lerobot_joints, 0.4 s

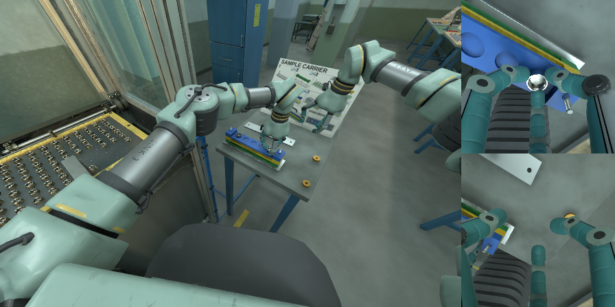R joints 100 32 -96 61 -110 105 -65, 640 -248 160, 6 13 -99, -48 -87 -14, 48, tips 0 -47 147, 21 12 147, -21 13 146. L joints 94 -9 -101 50 -111 100 -31, 572 -92 77, 0 1 -100, 52 -85 0, 21, tips 0 17 147, 17 -10 147, -16 -10 147. Torso joints 398. Base. Head 8 47. Camera 106 9 532, 67 10 -74, 14 -99 0
{"right_j1.pos": 100.3, "right_j2.pos": 31.7, "right_j3.pos": -96.4, "right_j4.pos": 60.9, "right_j5.pos": -110.5, "right_j6.pos": 104.6, "right_j7.pos": -65.2, "right_grip.pos": 34, "right_thumb_x.pos": 0.0, "right_thumb_y.pos": -47.2, "right_thumb_z.pos": 146.6, "right_index_x.pos": 21.0, "right_index_y.pos": 12.2, "right_index_z.pos": 146.8, "right_middle_x.pos": -21.2, "right_middle_y.pos": 12.6, "right_middle_z.pos": 146.2, "left_j1.pos": 94.1, "left_j2.pos": -9.3, "left_j3.pos": -101.3, "left_j4.pos": 50.1, "left_j5.pos": -110.7, "left_j6.pos": 100.4, "left_j7.pos": -31.2, "left_grip.pos": 15, "left_thumb_x.pos": 0.0, "left_thumb_y.pos": 17.5, "left_thumb_z.pos": 146.6, "left_index_x.pos": 16.7, "left_index_y.pos": -9.8, "left_index_z.pos": 146.8, "left_middle_x.pos": -15.8, "left_middle_y.pos": -9.8, "left_middle_z.pos": 146.6, "t1.pos": 398.3, "forward.pos": 0.0, "left.pos": 0.0, "turn_left.pos": 0.0, "pan.pos": 8.0, "tilt.pos": 47.0}

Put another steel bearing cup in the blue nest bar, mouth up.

{"right_j1.pos": 100.2, "right_j2.pos": 31.7, "right_j3.pos": -96.4, "right_j4.pos": 60.8, "right_j5.pos": -110.4, "right_j6.pos": 104.6, "right_j7.pos": -65.2, "right_grip.pos": 34, "right_thumb_x.pos": 0.0, "right_thumb_y.pos": -47.4, "right_thumb_z.pos": 146.9, "right_index_x.pos": 21.3, "right_index_y.pos": 12.6, "right_index_z.pos": 146.0, "right_middle_x.pos": -21.1, "right_middle_y.pos": 12.6, "right_middle_z.pos": 146.3, "left_j1.pos": 94.0, "left_j2.pos": -9.3, "left_j3.pos": -101.3, "left_j4.pos": 50.1, "left_j5.pos": -110.7, "left_j6.pos": 100.3, "left_j7.pos": -31.2, "left_grip.pos": 22, "left_thumb_x.pos": 0.0, "left_thumb_y.pos": 23.2, "left_thumb_z.pos": 146.8, "left_index_x.pos": 21.4, "left_index_y.pos": -12.2, "left_index_z.pos": 146.9, "left_middle_x.pos": -21.1, "left_middle_y.pos": -12.6, "left_middle_z.pos": 146.7, "t1.pos": 398.2, "forward.pos": 0.0, "left.pos": 0.0, "turn_left.pos": 0.0, "pan.pos": 7.9, "tilt.pos": 47.0}
